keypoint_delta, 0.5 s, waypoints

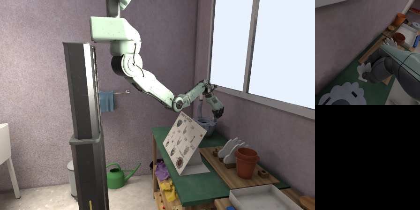R 458 395 1295, 17 89 41, 45 30 -84, 4, tips 19 40 149, 30 63 149, 8 62 149, -13 52 68. Base. Camera 637, 0 24 97, 100 0 0

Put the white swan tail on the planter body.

R457525566533500484519497488t502519494i498492497m499492496r500500500 B500500499
